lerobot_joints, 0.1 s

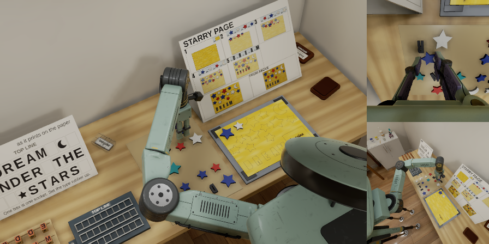R joints -61 103 80 100 76 97 49, 720 80 902, 1 0 -100, -100 0 -1, 30. Torso joints 585. Base. Camera -101 448 2147, 54 -25 -80, -48 -88 -5
{"j1.pos": -60.6, "j2.pos": 103.2, "j3.pos": 79.9, "j4.pos": 99.5, "j5.pos": 75.6, "j6.pos": 97.2, "j7.pos": 49.1, "grip.pos": 25, "t1.pos": 584.9, "forward.pos": 0.0, "left.pos": 0.0, "turn_left.pos": 0.0}

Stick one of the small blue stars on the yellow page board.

{"j1.pos": -58.4, "j2.pos": 104.6, "j3.pos": 78.5, "j4.pos": 103.9, "j5.pos": 73.0, "j6.pos": 97.1, "j7.pos": 42.1, "grip.pos": 21, "t1.pos": 584.8, "forward.pos": 0.0, "left.pos": 0.0, "turn_left.pos": 0.0}
